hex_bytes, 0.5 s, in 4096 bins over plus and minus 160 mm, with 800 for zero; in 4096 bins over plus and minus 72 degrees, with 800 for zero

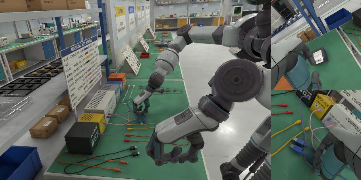R 7 661 1092, 0 100 0, -96 0 -28, 0, tips 24 51 134, 27 67 137, 8 54 93. L 77 366 362, -1 100 0, 100 1 4, 10, tips 24 -37 133, 26 -80 135, 9 -54 93. Base. Camera 675, -2 40 92, 100 5 0

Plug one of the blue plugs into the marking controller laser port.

826583835803805825FFF82E8D676F83173C7638017F77AE800800800800800800EC3800800800800800800800800800800800800
